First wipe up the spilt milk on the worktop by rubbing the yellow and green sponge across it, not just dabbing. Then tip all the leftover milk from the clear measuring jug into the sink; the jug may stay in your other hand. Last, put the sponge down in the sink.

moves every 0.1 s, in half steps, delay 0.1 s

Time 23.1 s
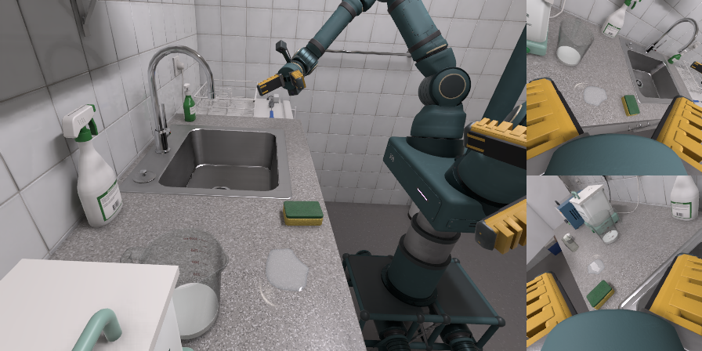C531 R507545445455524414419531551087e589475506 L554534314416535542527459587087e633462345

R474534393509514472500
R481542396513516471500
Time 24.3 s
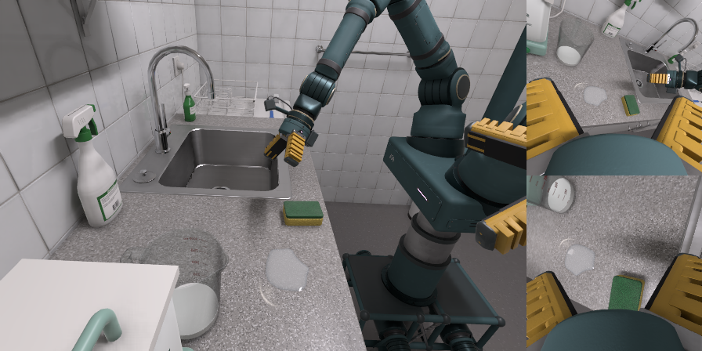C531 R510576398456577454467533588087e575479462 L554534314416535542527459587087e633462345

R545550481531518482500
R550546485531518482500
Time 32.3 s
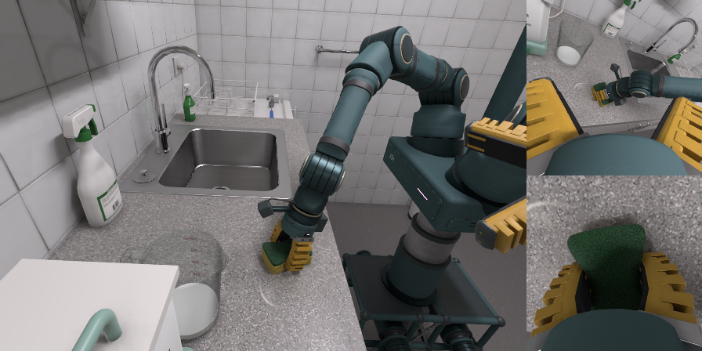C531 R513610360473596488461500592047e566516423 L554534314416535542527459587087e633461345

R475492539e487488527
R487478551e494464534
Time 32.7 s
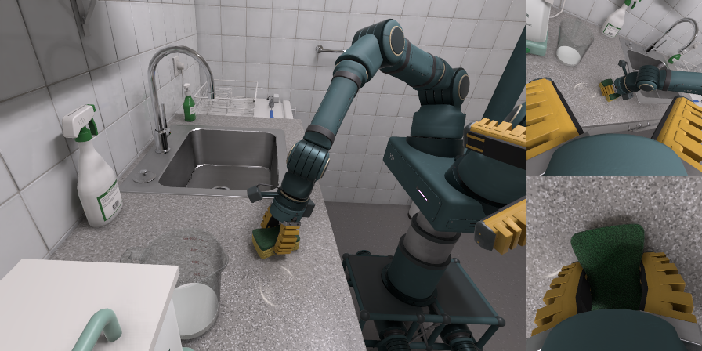C531 R508607369473596489461500592048e563513429 L554534314416535542527459587087e633461345

R501448583500510498500
R500452587502512498500
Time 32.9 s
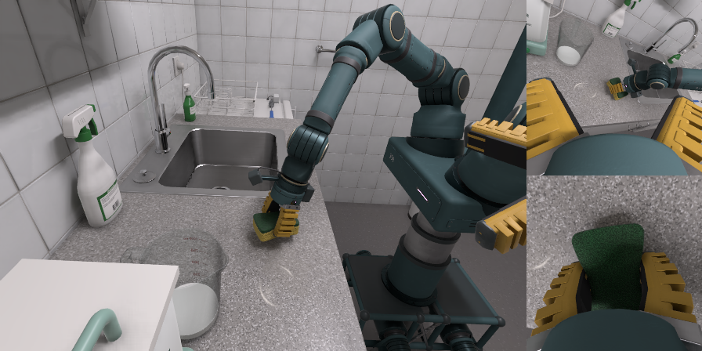C531 R509602377472595489464500593048e564506435 L554534314416535542527459587087e633462345

R499456584502514500500
R501464569502512500500
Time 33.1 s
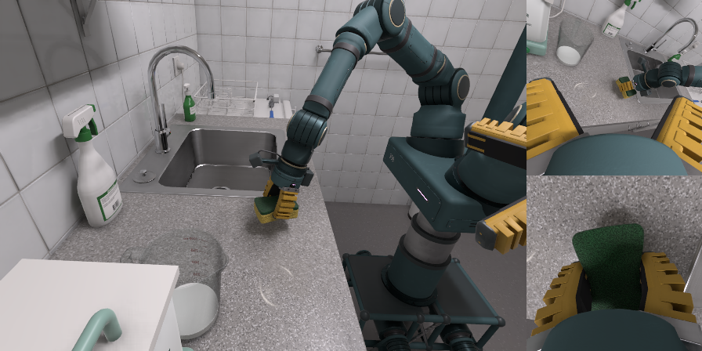C531 R508597386472596491469500595048e564500441 L554534314416535542527459587087e633462345

R499478541500508500500
R499492514
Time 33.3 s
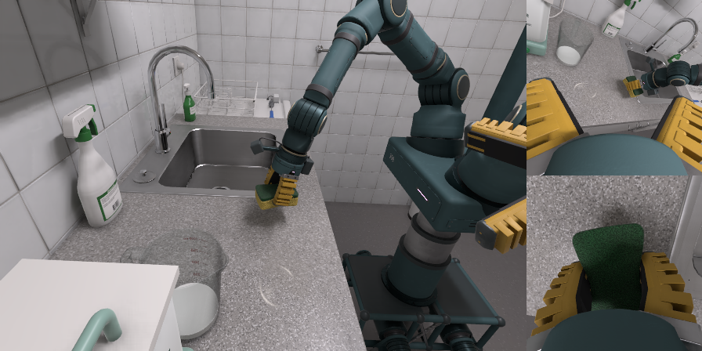C531 R508593393472596492473500596048e566495446 L554534314416535542527459587087e633462345

R500500500
hold
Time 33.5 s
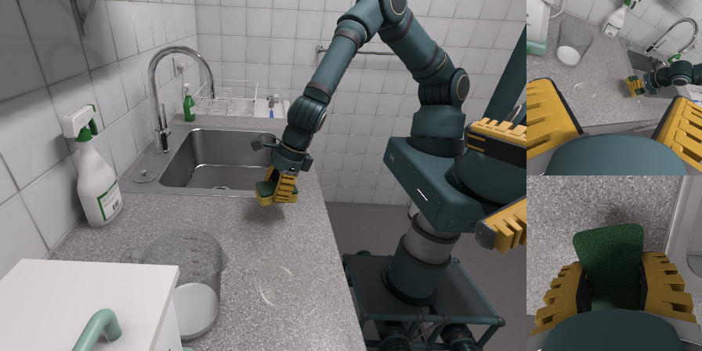C531 R508593394472596492473500596048e566494447 L554534314416535542527459587087e633462345

R501498504 L496498501500500500460
R500494524500502500500 L475496498503500506460
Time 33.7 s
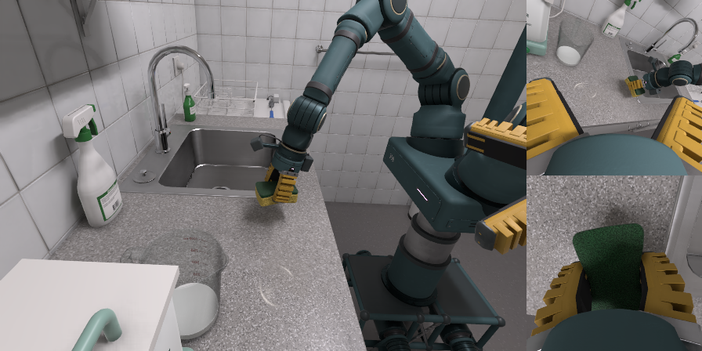C531 R508593394472596492473500596048e566494447 L554534314416535542527459587087e633462345

R499490551500506500500e509476525 L451492497504500511460
R499484582500510500500e514464542 L420490494505496515460
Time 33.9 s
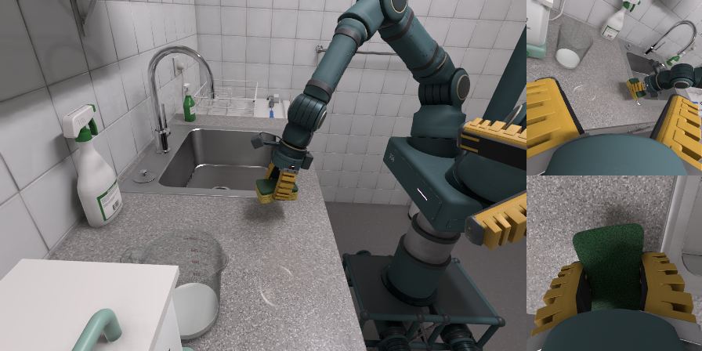C531 R509592397472596492474500597048e566493448 L551533314416532543528459587076e632462344

R499476604500512500500e517458558 L399488494505490515470
R499476614500514500500 L393490493502484512500
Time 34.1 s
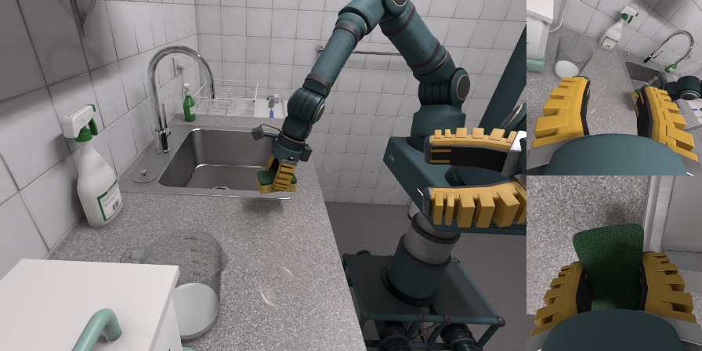C531 R508590406471596493478500598048e568489452 L542532313413527542529459587049e629464342

R499476616500514502500 L391496492499478506500
R499478618500514502500 L388508490498472498500
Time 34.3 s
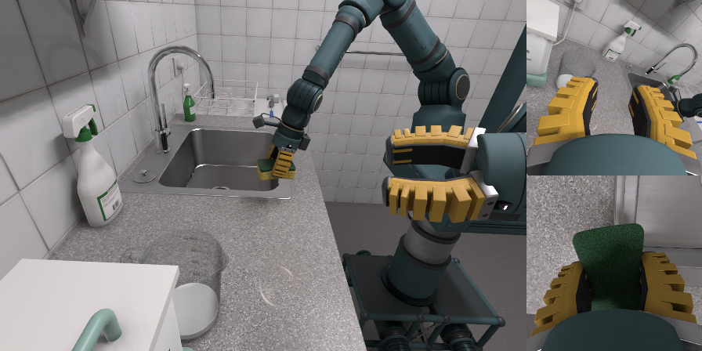C531 R508588418471595495483500599048e570485459 L531531312410524537525460588036e625466339

R499480616502512500500 L393520491497468492500
R499484614502512500500 L403530493496466487500
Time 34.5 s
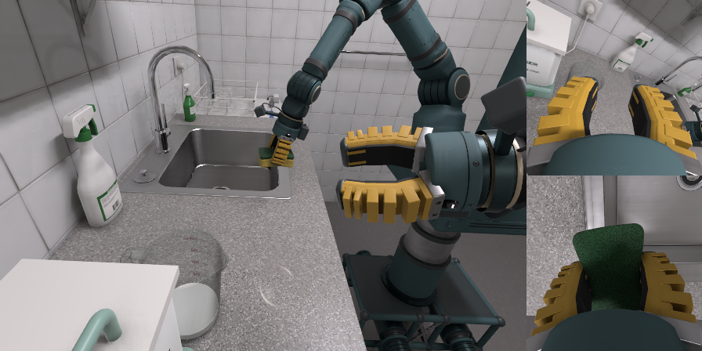C531 R508585430469595496487500599048e572481466 L519532311407525528516460590036e620468337

R499486616500514502500 L413538494494466481500
R501490616500514502500 L426542495496468476500
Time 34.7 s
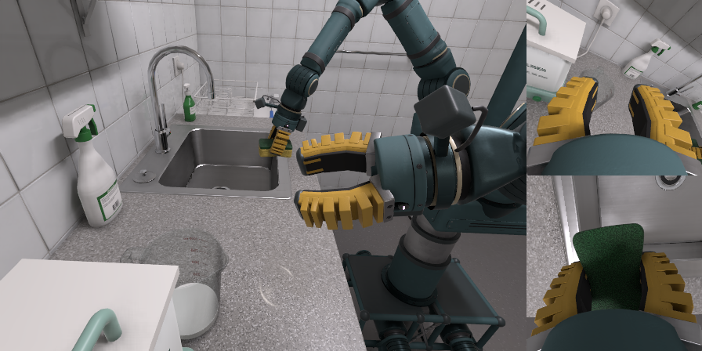C531 R508584442469595498492500600048e574479473 L509536311406530517504461592036e615470336

R501492616500514502500e522486555 L435546498495468474500
R499496616500514500500e520490553 L443550500497470472500
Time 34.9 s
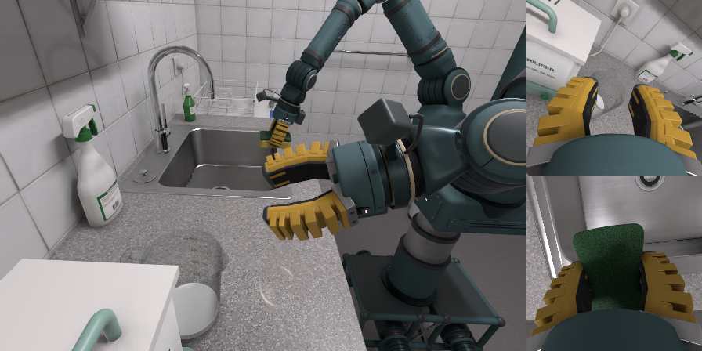C531 R508583454468595499497500600048e576477480 L502540310408538506491462592036e611471336

R497498618500514500500 L450552503497472470500
R499500616500514502500 L458550506499474470500
